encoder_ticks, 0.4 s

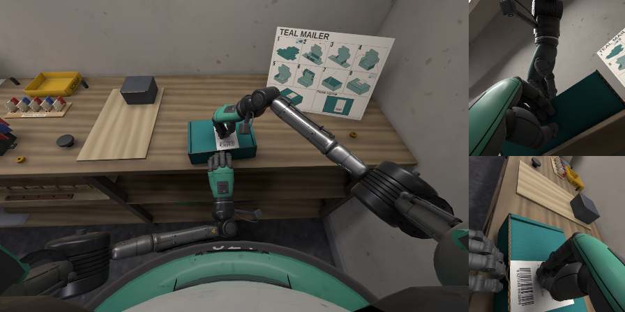R joints 41 19 -50 81 61 -58 -30, 505 28 943, 5 9 -100, 38 92 10, 0, tips 13 43 122, 22 49 125, 3 50 125, -12 51 121, -28 71 109. L joints 21 18 -85 74 -89 -86 123, 433 19 901, 95 4 -31, -31 -1 -95, 12, tips 15 -33 124, 21 -60 125, 4 -60 125, -12 -61 122, -28 -64 109. Torso joints 389. Base. Head -1 55. Camera 78 -2 1437, 57 -1 -82, -2 -100 0
2517,2263,1484,2971,2741,1383,1703,0,13,43,122,22,49,125,3,50,125,-12,51,121,-28,71,109,2291,2248,1083,2890,1037,1071,3445,12,15,-33,124,21,-60,125,4,-60,125,-12,-61,122,-28,-64,109,389,0,0,2048,2035,2670

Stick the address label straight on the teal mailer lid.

2475,2303,1479,3056,2717,1380,1747,0,13,43,122,22,49,126,4,50,126,-12,51,121,-28,71,109,2291,2248,1084,2889,1038,1072,3445,13,15,-33,124,21,-61,125,5,-61,125,-12,-61,122,-28,-63,109,389,0,0,2048,2035,2670
